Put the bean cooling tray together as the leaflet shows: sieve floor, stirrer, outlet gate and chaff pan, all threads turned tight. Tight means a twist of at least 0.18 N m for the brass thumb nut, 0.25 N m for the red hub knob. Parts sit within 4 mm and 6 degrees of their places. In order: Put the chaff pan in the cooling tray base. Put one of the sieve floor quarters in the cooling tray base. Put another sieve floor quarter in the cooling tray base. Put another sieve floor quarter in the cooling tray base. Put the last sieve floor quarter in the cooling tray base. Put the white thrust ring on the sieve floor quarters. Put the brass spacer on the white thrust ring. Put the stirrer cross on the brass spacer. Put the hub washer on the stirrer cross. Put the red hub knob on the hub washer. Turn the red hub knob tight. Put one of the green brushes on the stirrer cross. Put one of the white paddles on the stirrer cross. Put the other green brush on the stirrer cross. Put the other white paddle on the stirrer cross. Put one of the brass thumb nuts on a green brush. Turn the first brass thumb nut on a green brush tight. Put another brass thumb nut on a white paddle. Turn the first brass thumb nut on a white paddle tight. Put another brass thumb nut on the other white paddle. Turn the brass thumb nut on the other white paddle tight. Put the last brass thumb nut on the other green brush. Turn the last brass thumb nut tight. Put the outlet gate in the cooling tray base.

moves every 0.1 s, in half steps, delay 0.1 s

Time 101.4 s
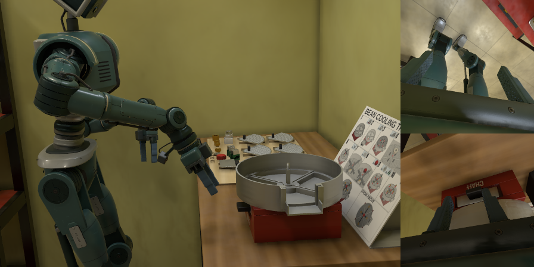C514 R500598533537593491526500597046e415531500 L439628672500597476546479414110e370595707

R541416478516580539500
R563434471520580535496
R577456470522574529500
R581472472521566523500
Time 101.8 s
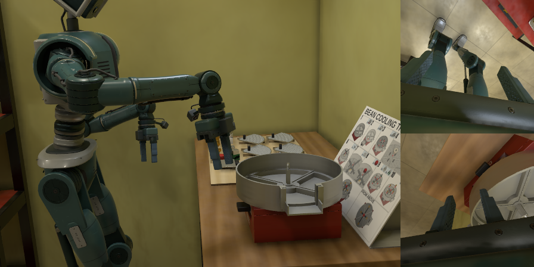C514 R512586527510599491569499572042e435533508 L439628672500597476546479414110e370595707

R567484477517550517500
R551488481513536509500
R527494489506520504500
R512498495
